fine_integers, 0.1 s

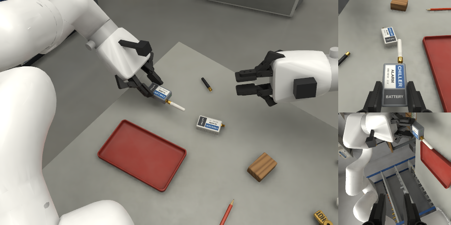R 510 57 1036, 0 98 -17, -37 -16 -92, 24. L 601 272 920, -43 -65 -63, -83 55 0, 34. Camera 101 216 1559, 54 1 -84, 0 -100 -1
51043,5686,103642,-17234,3243,2789,2397,60059,27239,91965,10880,-20326,5244,3387

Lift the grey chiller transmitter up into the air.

50998,5729,103689,-16313,7369,6222,2397,58003,26694,96016,12129,-19435,6178,0
